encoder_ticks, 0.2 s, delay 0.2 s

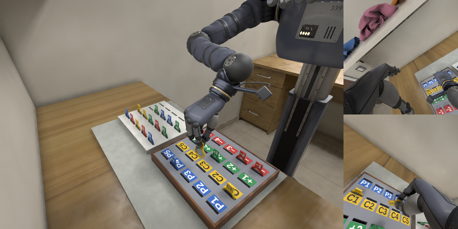R joints 67 19 -79 87 28 -82 79, 624 -44 990, 6 -1 -100, 98 -18 6, 0, tips 15 37 125, 17 51 125, 6 44 64, -10 41 58, -22 41 52. L joints 102 25 -66 90 67 -102 58, 580 82 1328, 0 0 -100, -100 0 0, 96, tips 15 12 123, 21 -106 124, 4 -106 125, -13 -107 122, -28 -104 102. Torso joints 800. Base. Camera 917 211 1325, -52 -67 -53, -78 63 -3
2808,2265,1144,3042,2372,1111,2944,0,15,37,125,17,51,125,6,44,64,-10,41,58,-22,41,52,3211,2329,1294,3073,2812,888,2712,96,15,12,123,21,-106,124,4,-106,125,-13,-107,122,-28,-104,102,800,0,0,2048

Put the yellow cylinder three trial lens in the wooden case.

2785,2239,1128,3001,2344,1142,2959,0,16,47,122,18,45,123,6,45,65,-10,41,58,-21,41,52,3212,2329,1295,3073,2813,888,2711,96,15,12,123,21,-106,124,4,-106,125,-13,-107,122,-28,-104,102,799,0,0,2048
